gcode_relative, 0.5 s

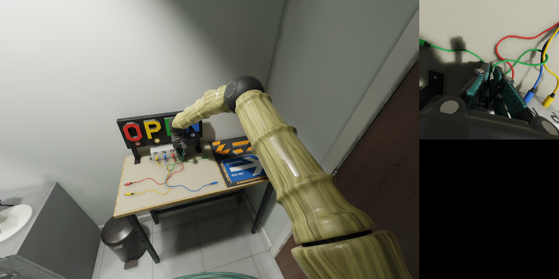R 896 58 49, 2 0 -100, -11 99 0, 11. Camera 136 -12 756, 78 -11 -62, -14 -99 0

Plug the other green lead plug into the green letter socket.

G91 G1 X-2.7 Y-0.6 Z7.2 A0.2 B-0.1 C-0.3 S29.6
